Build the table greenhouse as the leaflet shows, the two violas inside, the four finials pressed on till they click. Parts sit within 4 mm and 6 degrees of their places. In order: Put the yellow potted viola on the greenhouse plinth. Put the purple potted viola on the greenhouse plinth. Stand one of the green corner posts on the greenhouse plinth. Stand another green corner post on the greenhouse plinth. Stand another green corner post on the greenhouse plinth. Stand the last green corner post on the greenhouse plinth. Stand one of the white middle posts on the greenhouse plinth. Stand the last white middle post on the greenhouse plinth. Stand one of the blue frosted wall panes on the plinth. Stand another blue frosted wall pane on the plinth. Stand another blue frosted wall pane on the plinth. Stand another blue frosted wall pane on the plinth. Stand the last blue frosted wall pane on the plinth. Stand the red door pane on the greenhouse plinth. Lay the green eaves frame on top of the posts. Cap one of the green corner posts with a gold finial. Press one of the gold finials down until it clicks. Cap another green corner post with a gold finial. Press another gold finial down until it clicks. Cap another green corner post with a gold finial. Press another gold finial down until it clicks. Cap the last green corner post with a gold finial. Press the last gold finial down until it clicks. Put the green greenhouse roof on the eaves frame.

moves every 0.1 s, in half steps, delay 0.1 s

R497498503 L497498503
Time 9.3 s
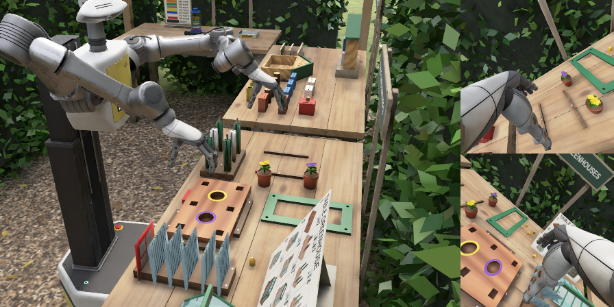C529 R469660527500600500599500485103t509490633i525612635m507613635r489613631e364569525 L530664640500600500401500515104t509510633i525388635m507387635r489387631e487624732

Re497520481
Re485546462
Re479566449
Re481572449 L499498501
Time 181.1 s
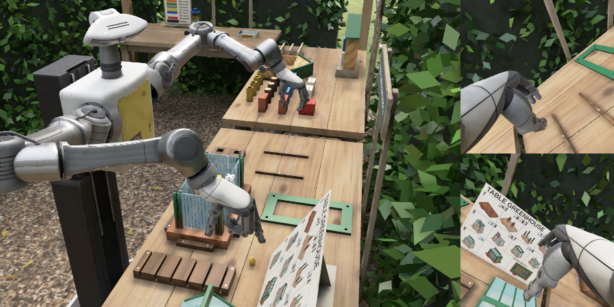C529 R499654441500600500596500473070t509491633i517609635m506546585r489542576e386603430 L556670654500600499406501535042t514478634i525420635m506420635r489420632e466618723

R499500501t501504501i500499500r500501496
R501500513500496500500t501507501i500496500
R503504527500490500500t502510501i500494500
R510514553500480500500t502510500i500494499
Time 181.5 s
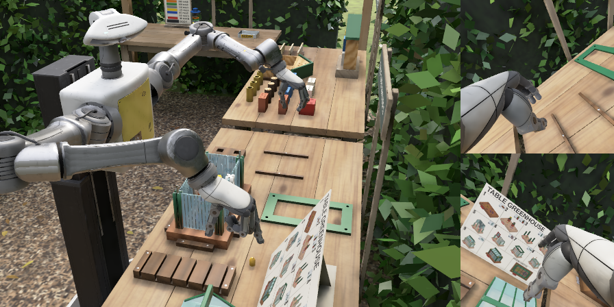C529 R500655442500600500597500475063t510496634i516602637m506547580r489543572e387604430 L556670654500600499406501535042t514478634i525420635m506420635r489420632e466618723

R516524577500472500500t502510500
R521534595500466500500t502509497
R523540600500462500500t502510493i500497498
R526544603501460499500t503510490i500493496
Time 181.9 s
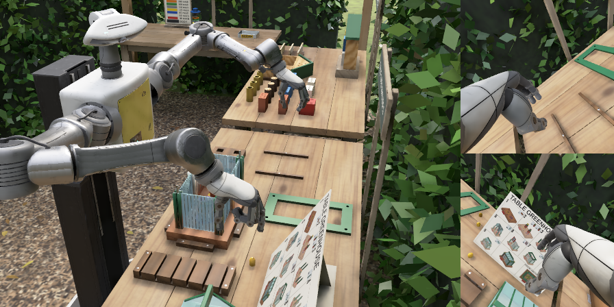C529 R502659456499600499600500492049t512507634i516598636m506547580r489543572e392606429 L556670654500600499406501535042t514478634i525420635m506420635r489420632e466618723

R529544603501460499500t502508492i500491493
R530546602503460500500t501504495i500490490e581532497
R534548601501460499500i500496495
R540546598501460499500t500501499i500496495
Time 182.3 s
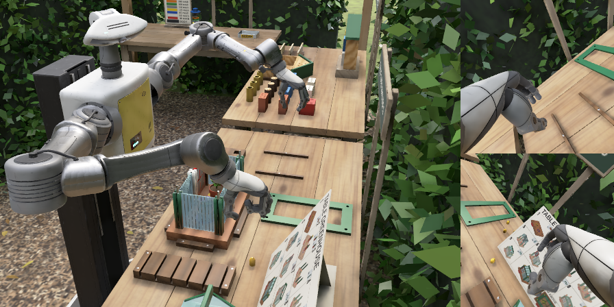C529 R509670479499600500597501524031t514518623i517585626m506547580r489543572e410614428 L556670654500600499406501535042t514478634i525420635m506420635r489420632e466618723

R543548596500460500500i500497497
R546546593500460500500i500497498
R549548590501460499500t499501502i500497500m500500499r500500499
R554548586501460499500t500499501i500500501m501500500
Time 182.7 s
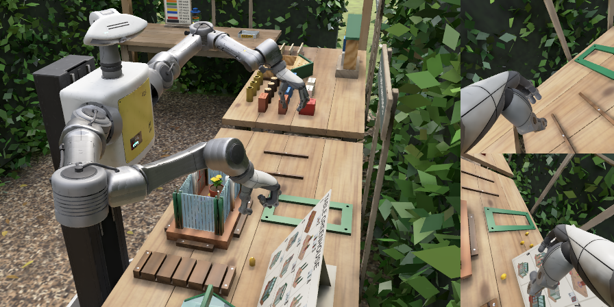C529 R518680499499600499587501550029t514519623i517582623m506547580r489543572e431624431 L556670654500600499406501535042t514478634i525420635m506420635r489420632e466617723

R559548584501460499500t500500501i500499500 L497498500
R564548583501460499500t500501498i500501499e605536548
R565548578501460499500
R568548576500460497500i500501500m499500500
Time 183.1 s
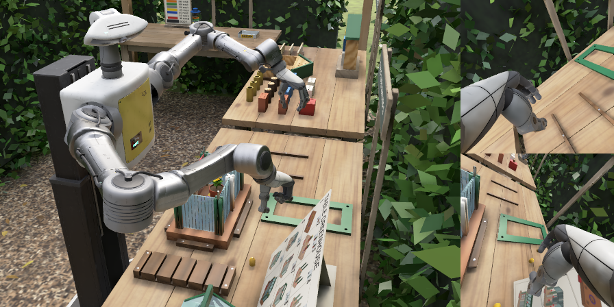C529 R531690516499600500569501573028t514519623i517581623m507547580r489543571e451631441 L556670654500600499406501535042t514478634i525420635m506420635r489420632e466617723

R571548573500462497500
R574548570500462497500
R574548568501464499500
R569546562501466499500
